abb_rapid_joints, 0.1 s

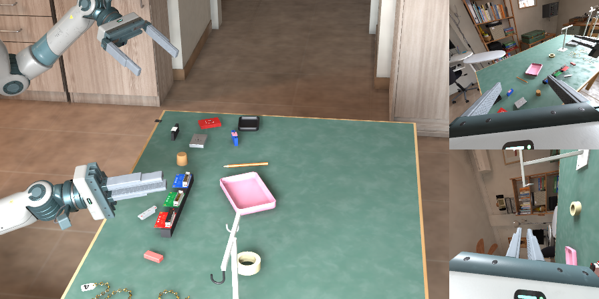R joints -2 3 -11 109 -63 -13 -13, 669 -185 198, 98 1 19, 19 24 -95, 15. L joints 4 30 20 122 -110 74 -29, 588 336 244, 73 -55 -41, -61 -79 -2, 128. Torso joints 797. Camera 930 -1487 1042, -8 86 -51, 100 7 -4
T_ROB_R: MoveAbsJ [-1.6,3.4,-11.5,109.1,-62.9,-12.9,-13.0], vmax, fine, tool0;
T_ROB_R: g_MoveTo 15.1;
T_ROB_L: MoveAbsJ [4.3,29.6,20.1,122.1,-110.2,73.9,-29.1], vmax, fine, tool0;
T_ROB_L: g_MoveTo 128.0;
Set_torso [797.2];

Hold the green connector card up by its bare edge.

T_ROB_R: MoveAbsJ [0.2,6.5,-24.8,110.9,-51.8,-32.6,-24.1], vmax, fine, tool0;
T_ROB_L: MoveAbsJ [4.2,29.5,20.1,122.2,-110.2,73.9,-29.1], vmax, fine, tool0;
